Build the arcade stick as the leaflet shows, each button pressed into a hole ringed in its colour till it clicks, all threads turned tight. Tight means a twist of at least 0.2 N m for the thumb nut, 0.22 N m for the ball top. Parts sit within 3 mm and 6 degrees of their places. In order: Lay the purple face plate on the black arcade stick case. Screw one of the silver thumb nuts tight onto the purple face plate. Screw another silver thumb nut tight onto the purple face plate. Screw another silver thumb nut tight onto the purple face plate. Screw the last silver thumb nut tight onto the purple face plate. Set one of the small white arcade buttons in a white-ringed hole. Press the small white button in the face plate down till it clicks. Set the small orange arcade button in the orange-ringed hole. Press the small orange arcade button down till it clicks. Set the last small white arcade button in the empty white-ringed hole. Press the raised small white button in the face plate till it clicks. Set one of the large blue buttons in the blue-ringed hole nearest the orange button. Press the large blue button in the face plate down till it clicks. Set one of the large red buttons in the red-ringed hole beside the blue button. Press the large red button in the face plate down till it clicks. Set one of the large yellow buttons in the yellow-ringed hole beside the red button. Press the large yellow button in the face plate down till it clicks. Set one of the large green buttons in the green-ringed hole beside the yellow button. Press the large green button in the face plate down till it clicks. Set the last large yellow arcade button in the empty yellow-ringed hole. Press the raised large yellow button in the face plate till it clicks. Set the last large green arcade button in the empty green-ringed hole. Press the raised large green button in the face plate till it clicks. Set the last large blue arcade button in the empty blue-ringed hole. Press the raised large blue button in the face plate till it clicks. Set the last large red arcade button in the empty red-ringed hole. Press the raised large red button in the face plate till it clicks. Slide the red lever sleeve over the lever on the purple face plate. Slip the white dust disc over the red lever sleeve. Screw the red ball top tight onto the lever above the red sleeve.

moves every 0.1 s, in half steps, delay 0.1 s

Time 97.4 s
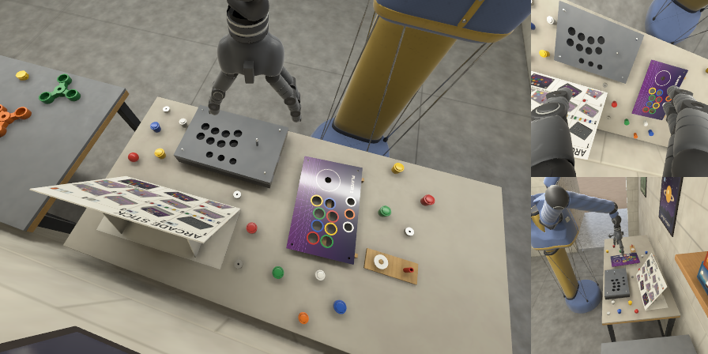C566 R495605336501600499600499495152t500408677i515590678m485590678e461473430

hold
hold
R503496503
R501498503
hold
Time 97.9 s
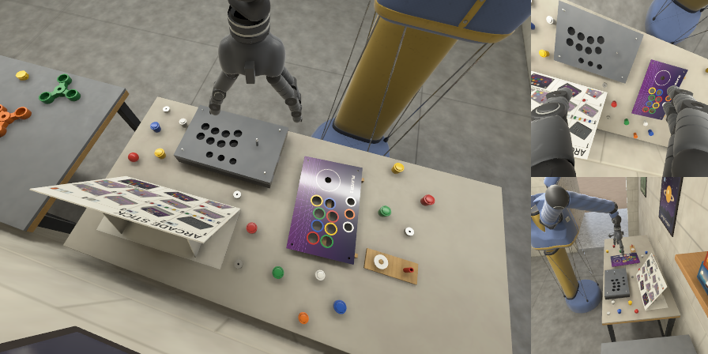C566 R496605336501600499600499496152t500408677i515590678m485590678e462473430

hold
hold
R502492510500502500500t500505500i500495500m500495500e488516512
R497488521500504500500e480526526
R491490540500506500500t500504500i500496500m500496500e464548547
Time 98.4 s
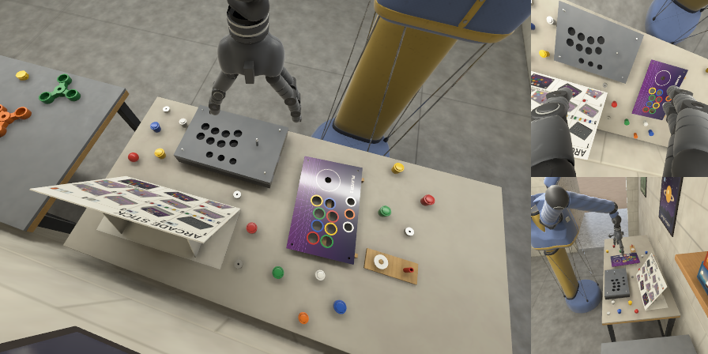C566 R496604337501600499600499495152t500411677i515587679m485587679e460475433

R487496553500508500500t500501500i500501500m500501500e454566558
R485510557500510500500t500507502i500495501m500495501e462558555
R490530548502510501500t500502500i500498500m500498500e473546536
R493560536501510503500t500508502i500493502m500493502e480544515
R497586527502512501500t500498499i500501499m500501499e479550502
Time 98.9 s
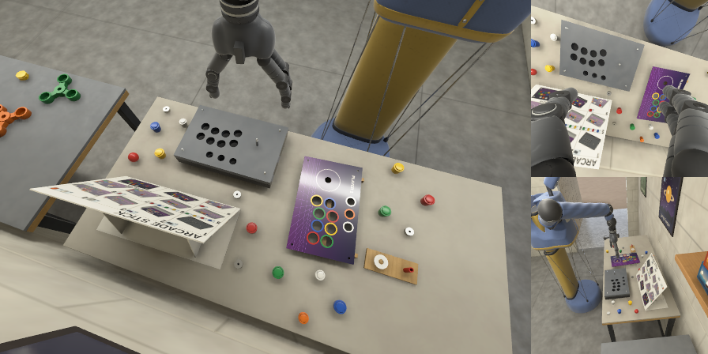C566 R492608349501600499599499487142t500417678i515582679m485582679e452488444

R497606521502512501500t500505501i500495501m500495501e478560490
R499612517500512500500t500496499i500503499m500503499e481560483
R501606512499512502500t500497499e485552480
R501590507497510501500i500503499m500503499
R503572503497510501500t500498499e485560489
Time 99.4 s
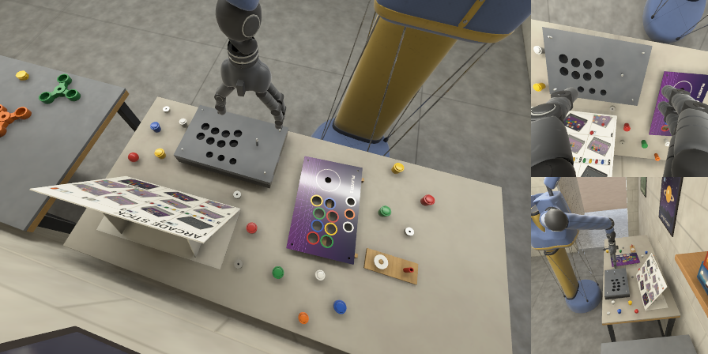C566 R490636353500600500597500476143t500417677i515582679m485582679e448501438

R503556503500508500500e481566498
R503540503500506500500e484560502
R502526501497506501500e489544506
R504514502e491534509
R504506500e494526508
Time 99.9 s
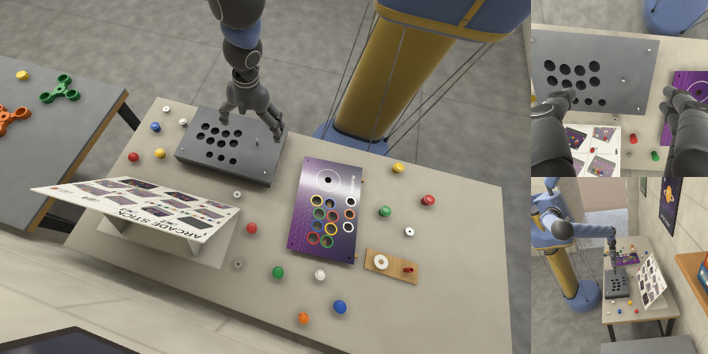C566 R490649353500600500595500469145t500415677i515583678m485583678e445513438

Re497516507
R504498502
hold
hold
hold
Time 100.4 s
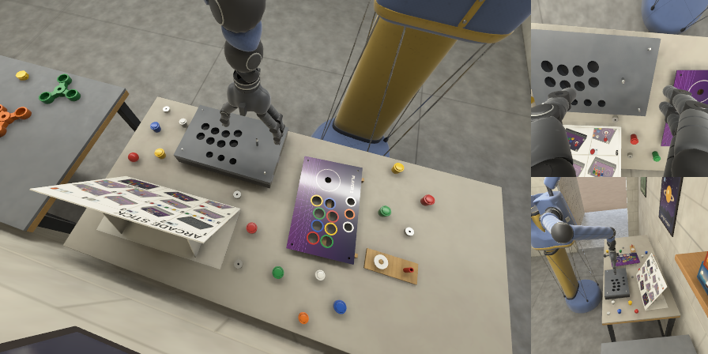C566 R491650354500600499595500469145t500415677i515583678m485583678e444514438

hold
hold
R504494500
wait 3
R512492499500490500500e497514501
R525488494500478500500e495526496
